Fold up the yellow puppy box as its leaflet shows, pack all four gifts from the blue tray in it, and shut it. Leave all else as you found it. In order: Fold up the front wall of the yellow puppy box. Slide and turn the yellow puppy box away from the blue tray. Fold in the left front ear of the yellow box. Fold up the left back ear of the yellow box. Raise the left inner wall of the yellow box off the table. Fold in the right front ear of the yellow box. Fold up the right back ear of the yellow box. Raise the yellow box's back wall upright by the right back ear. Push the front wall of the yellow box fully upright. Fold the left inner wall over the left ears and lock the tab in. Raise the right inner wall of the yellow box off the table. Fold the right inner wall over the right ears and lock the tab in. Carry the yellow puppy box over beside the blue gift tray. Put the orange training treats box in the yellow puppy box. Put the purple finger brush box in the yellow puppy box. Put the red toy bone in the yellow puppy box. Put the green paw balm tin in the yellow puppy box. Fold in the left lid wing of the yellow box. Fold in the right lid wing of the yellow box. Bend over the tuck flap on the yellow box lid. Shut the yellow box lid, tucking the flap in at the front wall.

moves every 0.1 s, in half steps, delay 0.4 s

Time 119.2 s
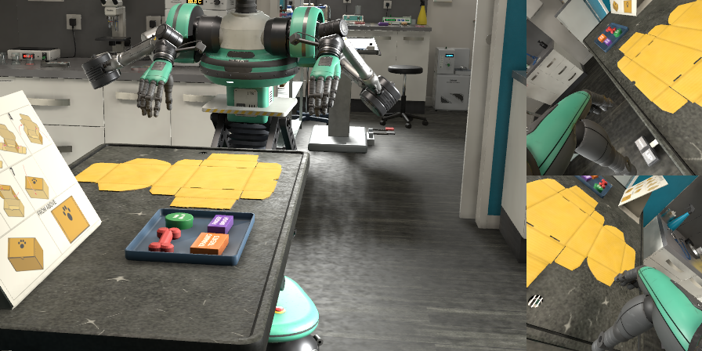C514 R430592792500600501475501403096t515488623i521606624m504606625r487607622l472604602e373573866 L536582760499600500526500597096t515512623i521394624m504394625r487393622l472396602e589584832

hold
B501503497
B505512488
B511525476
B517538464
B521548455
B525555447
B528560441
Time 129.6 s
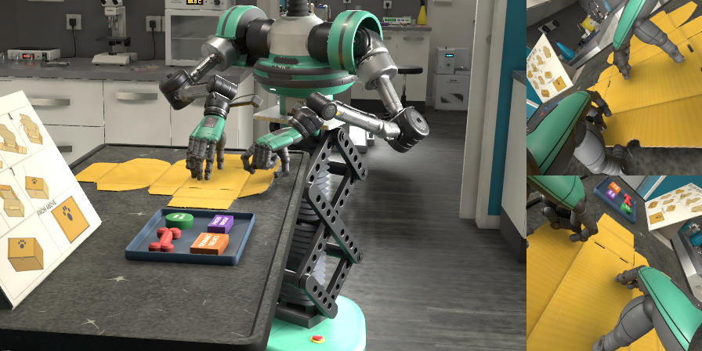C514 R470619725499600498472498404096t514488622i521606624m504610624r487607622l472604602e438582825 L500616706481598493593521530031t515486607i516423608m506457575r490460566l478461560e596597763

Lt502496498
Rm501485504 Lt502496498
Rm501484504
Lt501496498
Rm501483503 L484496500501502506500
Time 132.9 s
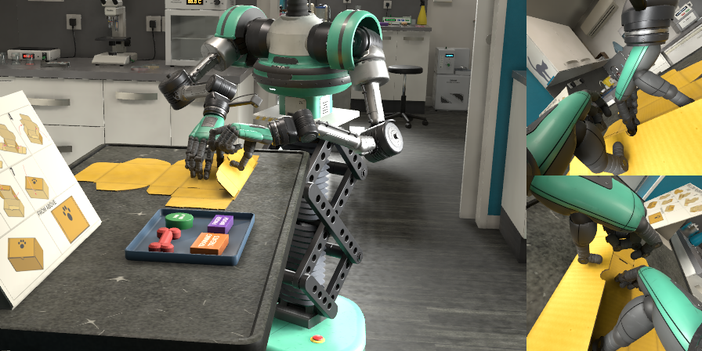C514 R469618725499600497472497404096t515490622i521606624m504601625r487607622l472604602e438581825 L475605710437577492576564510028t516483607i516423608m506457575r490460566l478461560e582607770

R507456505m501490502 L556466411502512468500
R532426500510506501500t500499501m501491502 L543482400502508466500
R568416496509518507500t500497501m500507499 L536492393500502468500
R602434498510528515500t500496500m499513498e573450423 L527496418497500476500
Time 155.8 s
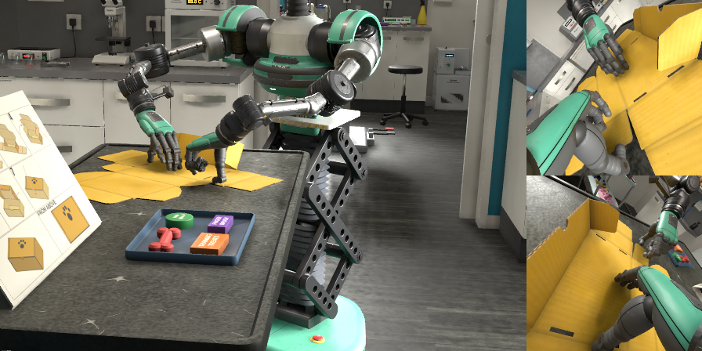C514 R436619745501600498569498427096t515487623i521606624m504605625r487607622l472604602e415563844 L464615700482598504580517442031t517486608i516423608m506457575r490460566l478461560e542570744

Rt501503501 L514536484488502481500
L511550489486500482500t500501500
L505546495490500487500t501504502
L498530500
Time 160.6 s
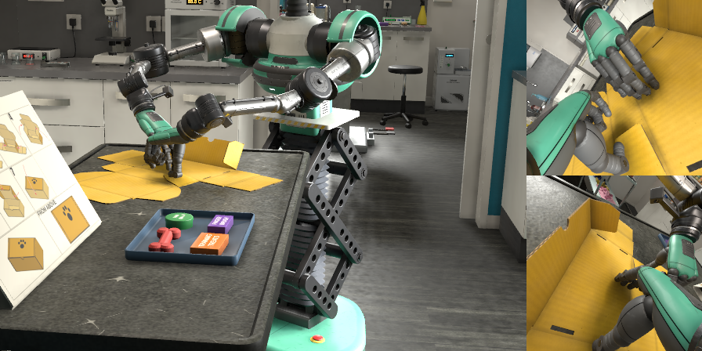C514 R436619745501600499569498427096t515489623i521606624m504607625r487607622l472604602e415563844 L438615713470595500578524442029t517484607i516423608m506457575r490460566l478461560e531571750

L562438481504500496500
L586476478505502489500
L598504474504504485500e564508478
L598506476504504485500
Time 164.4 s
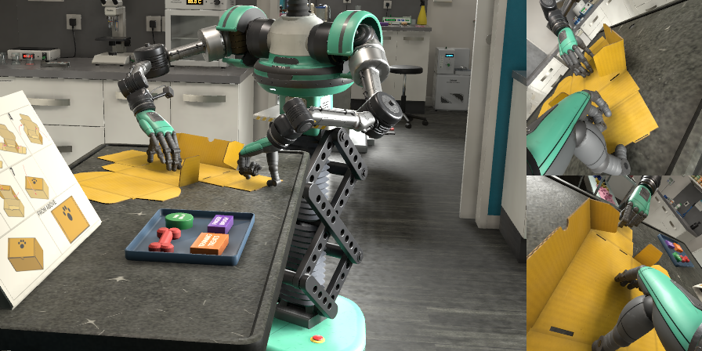C514 R436619745501600498569498427096t515488622i521606624m504605625r487607622l472604602e415563844 L496620707491599507580511441033t517487609i516423608m506457575r490460566l478461560e574584746

Rm499503500 L474472515512502515500t497491495
Rm499504500 L468478518510502513500t497491495
L472486515t498493496
L496494496
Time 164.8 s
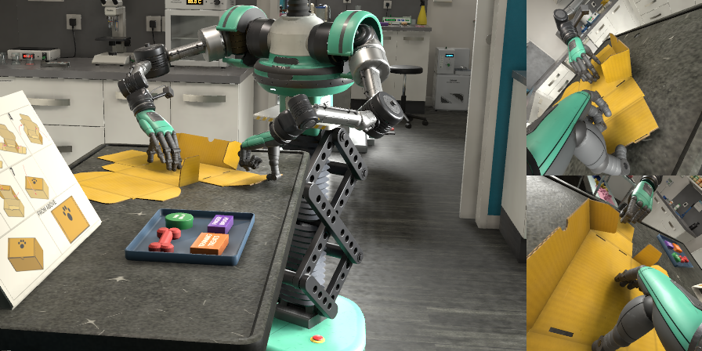C514 R436619745501600498569497427096t515488622i521606624m504604626r487607622l472604602e415563845 L496614707484598511579519442032t517487609i516423608m506457575r490460566l478461560e574584745

Rm501500501 L518508480502502498500t498498498
Rm501499501 L523526475495502493500t499500499e509490495
Rm501498501 L516542484490500487500t499502500e510492497
Rm500497501 L509552491488500483500t500504501e506498499
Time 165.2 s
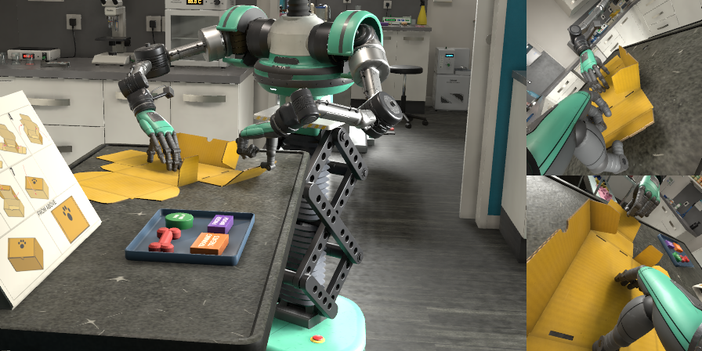C514 R436619745501600498569498427096t514488622i521606624m503609625r487607622l472604602e415563844 L494608709478596515578527443025t516480605i516423608m506457575r490460566l478461560e574584745

Rm500496501 L505550493488500483500t501505502
Rm500495501 L502538496493500489500
L494524499t501503501
Rm500494502 L483512508500500498500
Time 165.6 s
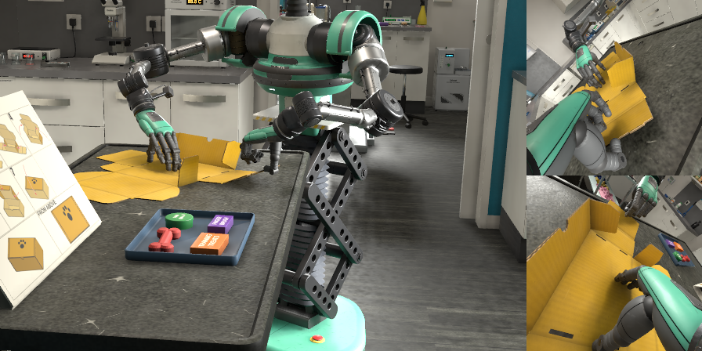C514 R436619745501600499569499427096t515489623i521606624m504610625r487607622l472604602e415563844 L497614706484598512579520441023t514478604i516423608m506457575r490460566l478461560e575583745

L476504515
Rm501493502 L479492513502500502500
L487482508505500505500t501499500
Rm501493502 L487470506507500509500
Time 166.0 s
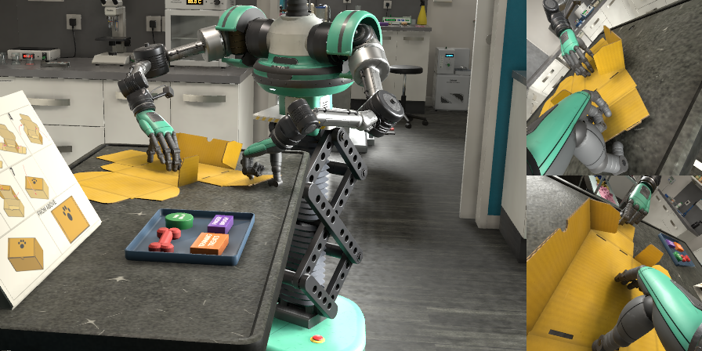C514 R436619745500600499569499427096t515488623i521606624m504609624r487607622l472604602e415563844 L498620705490599507580513441028t515483606i516423608m506457575r490460566l478461560e575583745

Rm501493503 L485464508507500511500
Rm501492503 L485460508510500515500
L485464508512500517500
Rm500490502 L489480505509500511500
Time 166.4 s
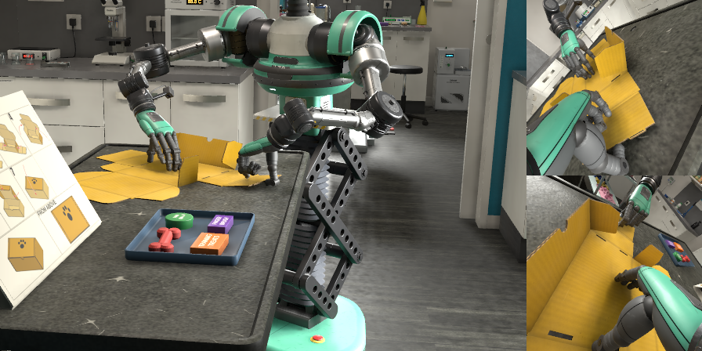C514 R436619745501600499569499427096t515488622i521606624m504609624r487607622l472604602e415563844 L495618708488599509579515441029t516484607i516423608m506457575r490460566l478461560e574584745

hold
L496500498
Rm501490502 Lt499499499
Rm501489502
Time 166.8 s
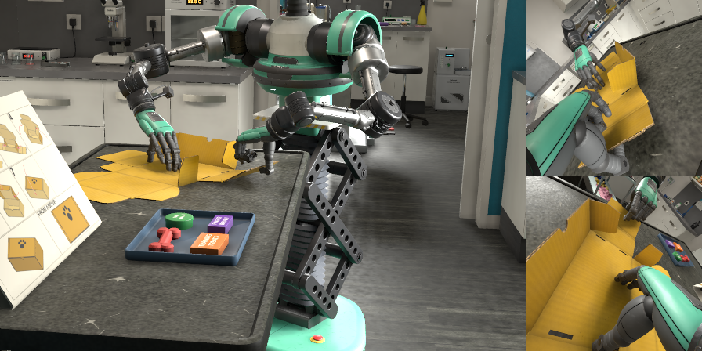C514 R436619745501600498569498427096t515488623i521606624m504609625r487607622l472604602e415563844 L492611710480597515578525442029t516484607i516423608m506457575r490460566l478461560e574584745

L498502498
Rm501488502 Lt499500500
hold
hold
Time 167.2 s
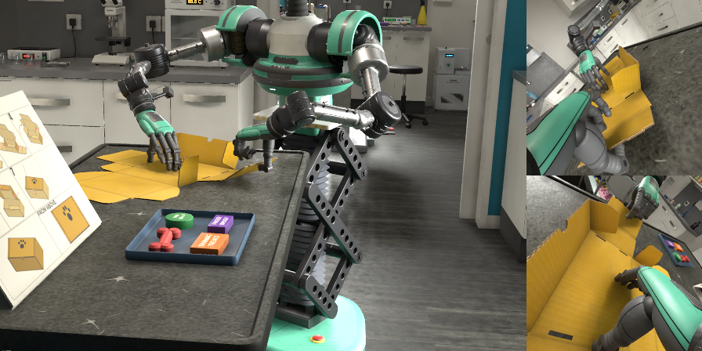C514 R436619745501600498569498427096t515488623i521606624m504609625r487607622l472604602e415563844 L492610710478596516577528443028t516483607i516423608m506457575r490460566l478461560e573584745

Rm501487502 Lt500501500
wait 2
Rm501487502 L490480503i501505500
Rm501486502 L483462510
L474466515495498505500i501505500
L470488520489496507500i500505500
Rt499505501m501486503 L472502517486498500500i500505500
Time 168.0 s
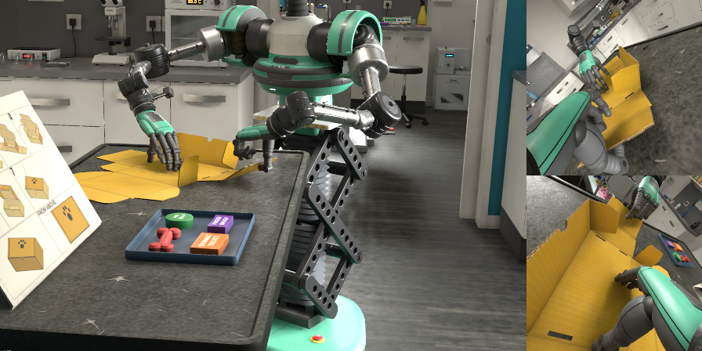C514 R436619745501600498569498427096t515488622i521606624m504608625r487607622l472604602e415563844 L492610710478596516577527443029t516484607i516423608m506457575r490460566l478461560e574584745

Rm501485503 L478502515487498491500i500505500
L481502510488500485500i501505500
L487504506488500483500i501505500
L490502501490500485500i501505500
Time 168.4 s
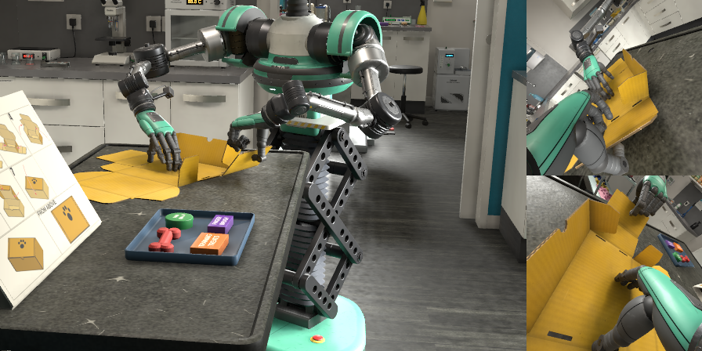C514 R436619745501600498569498427096t515488622i521606624m504608625r487607622l472604602e415563844 L487605714475596510578526442025t516484607i517431608m506457575r490460566l478461560e574585746

L496502498490500487500i500505500
Rm501485502 L498502498490500487500i500505500
L500500496490500487500i500505500
Rm501484502 L502500496493500489500i501505500
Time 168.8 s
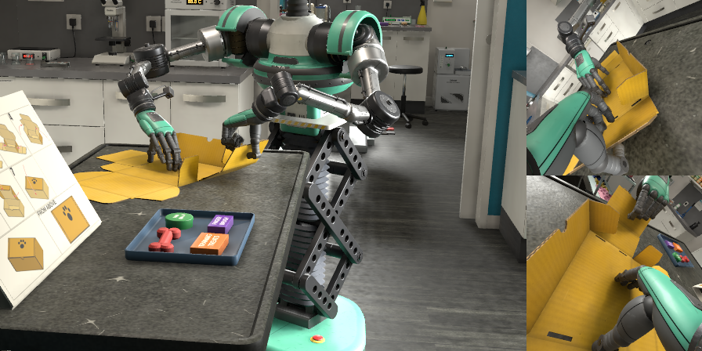C514 R436619745501600498569498427096t515488622i521606624m504607625r487607622l472604602e415563844 L485605715485599502580513441022t516484607i518437608m506457575r490460566l478461560e572583745

L502498496495500491500i501505500
L502500496i501505500
L498496496t500497500i500502499m500500499
L492482501t501491498i501506495m500500498r500500498l501499498
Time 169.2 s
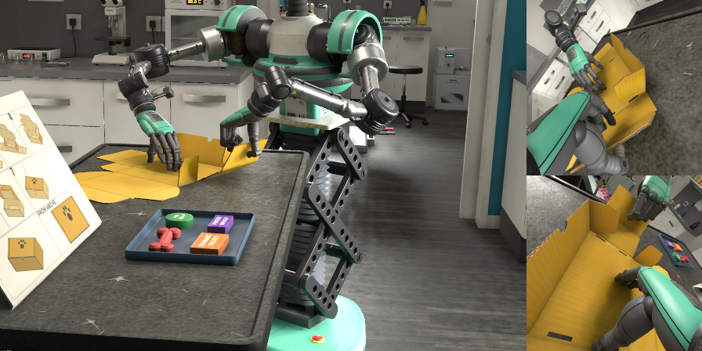C514 R436619745501600498569498427096t515488623i521606624m504607625r487607622l472604602e415563844 L485605715493600496580503440019t516484607i518443608m506457575r490460566l478461560e571581744

L485466508t501483496i502511491m500500497r500500497l501500497
Rm501484502 L476456515t501480494i503514489m500500497r500500497l501500497
L468454520t501486496i502509494m500500497r500500497l501500497
L457458527498500496500t503482492i503514493m500500497r500500497
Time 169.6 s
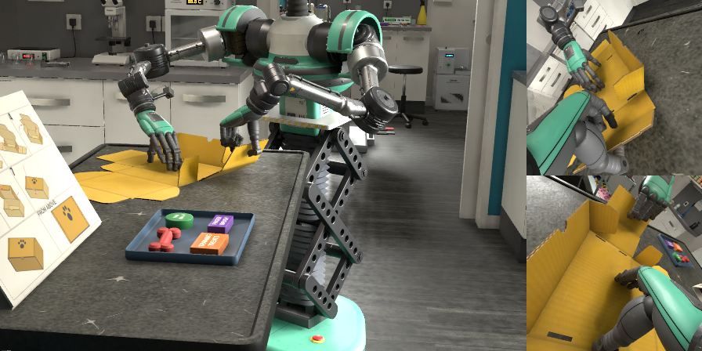C514 R436619745501600498569498427096t515488622i521606624m504607625r487607622l472604602e415563844 L486604714496600494580500440015t516482607i519447607m506457574r490460566l478461560e571581743

L450462534495500495500t503482490m500500497r500500497l500500498
L442472539493500493500t502481488i503515490m500500497r500500497l500500498
Rt499504500m500489502 L442484539495500495500t502484491i503512491r500500498
Rm500492502 L461492525505500505500t500495496i501504496m500500501r500500501l501500500
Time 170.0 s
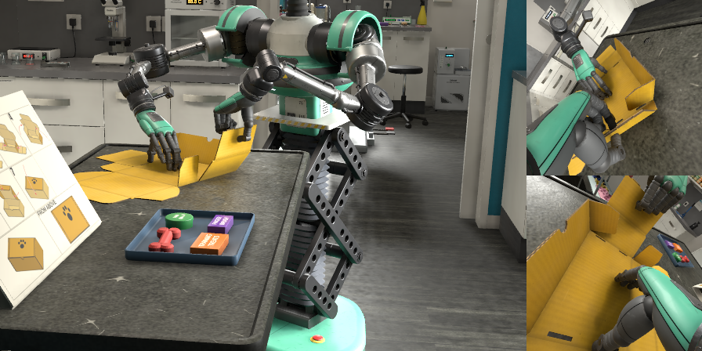C514 R436619745501600498569498427096t515488623i521606624m504604625r487607622l472604602e415563844 L480595719497600494580499440000t517469608i521454603m506457569r490460562l479461556e565578742

Rm500493502 L487492506514498516500t500501499i500499499m500500502l500500501
Rm501494502 L509476489514498516500t500502500
L518458482t500502498i500498500l500500501
Rm501496502 L518448482t500502499i499497501
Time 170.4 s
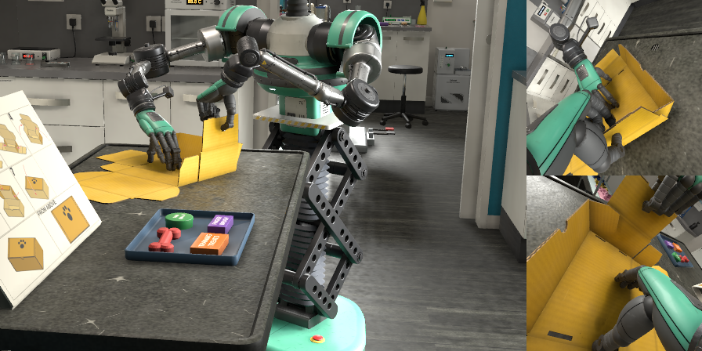C514 R436619745501600498568498427096t515488622i521606624m504601625r487607622l472604602e415563844 L471591726500600491580494440000t517469610i520455606m506457567r490460559l479461554e558576742

R497520508m500497502 L509454487500498500500t500505499i499493501m500500501r500500501l501500501
R482486520m500498502 L476490503496490498500t499510498i497482502m500500502r500500502l500500502
R466448534m501498502 L442528517490482497500t498512499i497482501m500500502
R451414548t501498501m501500501 L421552529488476497500t497513506i497479501m500500502r500500502l500500502e473514511
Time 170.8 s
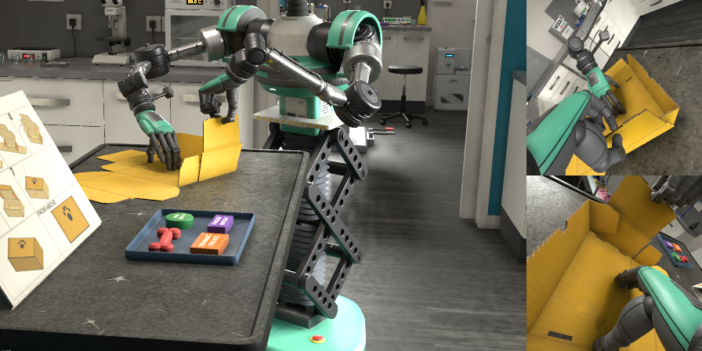C514 R436619745501600497568497427096t515490622i521606624m504601626r487607622l472604602e415563844 L472585725491600497580505440002t517471609i520453605m506457569r491460561l479461555e560577742

R451406562500502500500t501496500m500505498 L423548531488476499500t498507505i498486501m500500502r500500502l500500502
R467418576494510497500t501496500m499506498e472466588 L450532522492484501500t500503501m500500503
R486432588489520493500e475472616 Lt501498496r500500502l500500502
R503444596485526490500 Lt500497495i500499500
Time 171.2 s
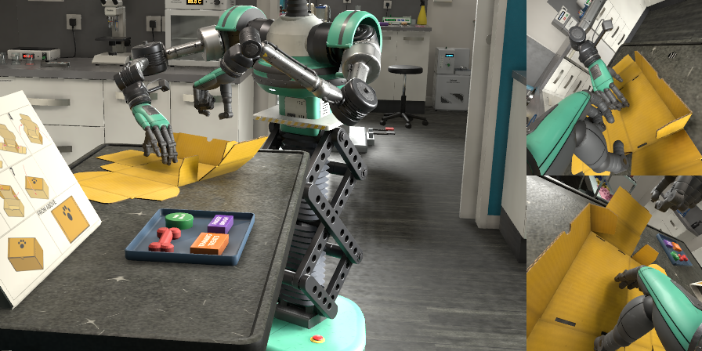C514 R430610750501600500569499427096t514492623i521606624m505600628r487607622l472604602e412559850 L464587726493599492586502449026t515485610i517431607m506457571r491460563l479461557e556576742

R512448599482530486500 L502502500t501496496
R516450601480532484500
R515452595482532484500
R511470563489520489500
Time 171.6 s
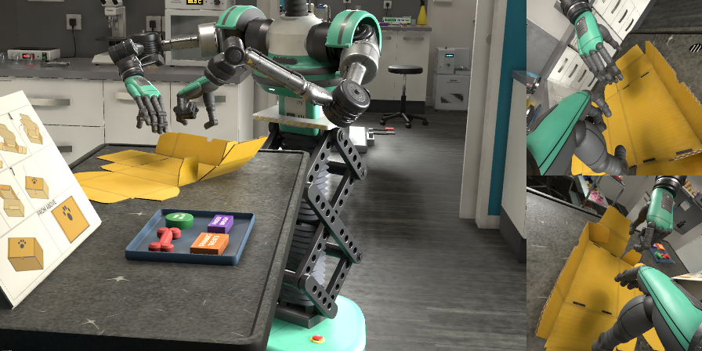C514 R426597764503600494562493422096t515487623i521606624m504606626r487607622l472604602e408554864 L458591729494599488589500455032t515487610i516423608m506457574r491460565l478461559e553577743

R505488526
hold
hold
R500502498500500500500
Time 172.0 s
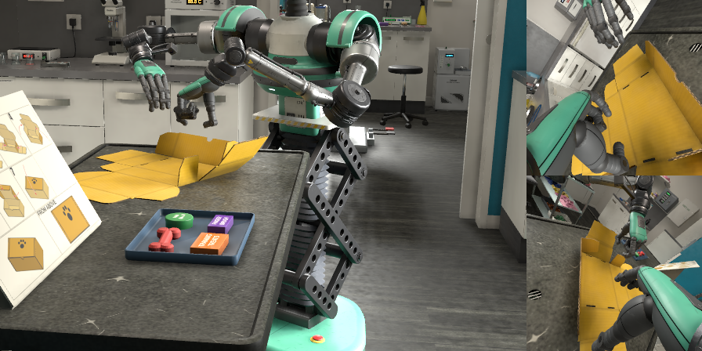C514 R429586784510597478541476412096t515488623i521606624m504606626r487607622l472604602e411549898 L458590729494599488589500455029t516483607i516423608m506457574r491460566l478461560e553577743

hold
hold
hold
hold
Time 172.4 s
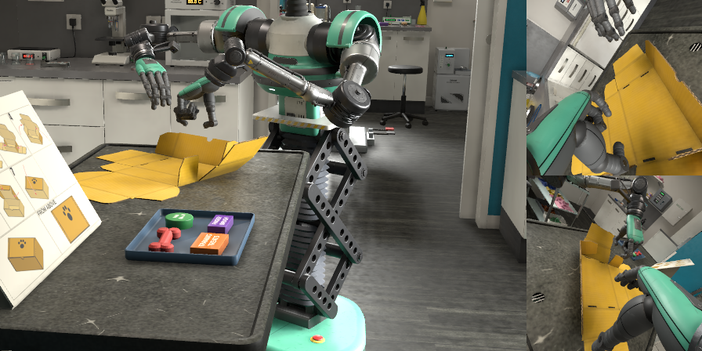C514 R429586784511597478541476412096t515488623i521606624m504606626r487607622l472604602e411549898 L458591729494599488589500455029t516483607i516423608m506457574r491460566l478461560e553577743

L502498500
hold
hold
hold
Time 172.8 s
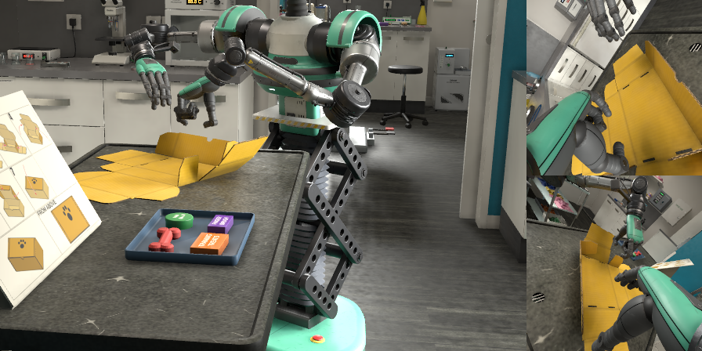C514 R429587784511597478541476412096t515488623i521606624m504606626r487607622l472604602e411549898 L458591729494599488589500455029t516483607i516423608m506457574r491460566l478461560e553577743

hold
Rm500499500
Ri498500500m500482499r500492501l500498501
Ri496500500m501455486r500462496l502480507
Ri495500500m502445462r502438471l505449498
Rm502463456r502449450l507439471
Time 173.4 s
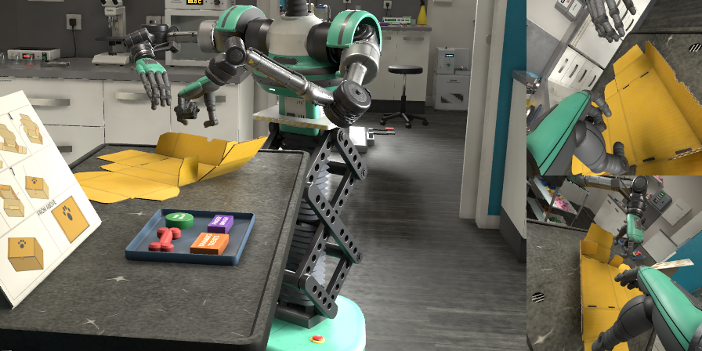C514 R429587784511597478541476412096t515488623i521606624m504606626r487607622l472604602e411549898 L458590729494599488589500455029t516483607i516423608m506457574r491460566l478461560e554577743

Rm502484470r503477452l505461452
Rm501496489l502488465
Rm500498493r500500492l500501484
Rr500500498
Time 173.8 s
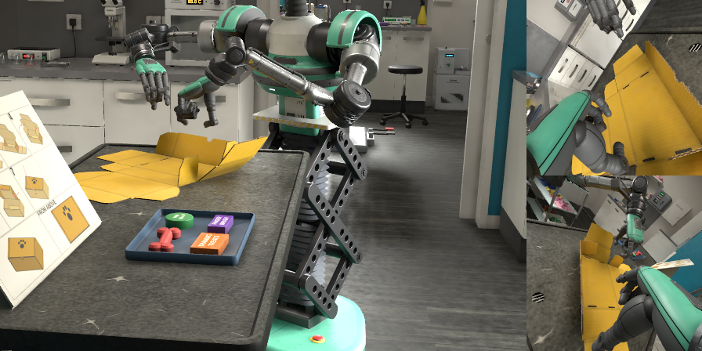C514 R429587784511597478541476412073t515488623i516605624m505548590r489544592l477550598e411549898 L458590729494599488589500455029t516483607i516423608m506457574r491460566l478461560e554577743

R502504502498502500500t500505501i500495501l500501497 L497518506
R504512504494504499500t500511501i500489501 L488554518
R509518507492504497500t499512501i499488500 L481584528
R511520507489504495500t500511499i499492498 L478592533
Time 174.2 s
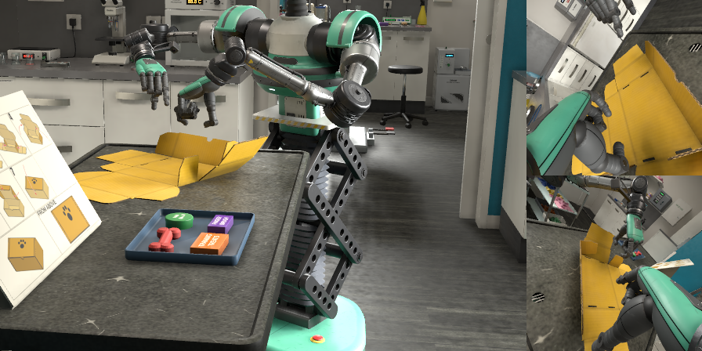C514 R429587784511597478541476412071t515488623i516604624m506543576r490540567l478539562e411549898 L458590729494599488589500455029t516483607i516423608m506457574r491460566l478461560e554577743

R511520507489506495500t500510494i500492490 L481594528498500500500
R511520507489506495500t500512486i501489483 L486594522
R511520507489506495500t501511484i501491485 L491584513
R511520507489506495500t500504491i500497492 L497562506
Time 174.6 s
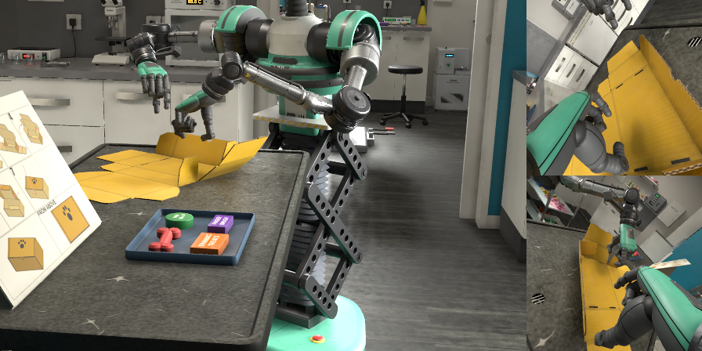C514 R430589785511596474539472412052t515500624i515591626m506543574r490541566l478539560e412549901 L455602732494599488589500455029t516483607i516423608m506457574r491460566l478461560e554581745

R511520507489506495500t499501497i499501500 L498536502
R511520507490506497500t500505499i500496500m500500499r500500499l501500499 L502518500
R509522505490506497500t500502498i500499499m500501500r500499500l501500500 L502516500500502498500
R508522503489504495500t501504499i501496498m500500499r500500499l500500499
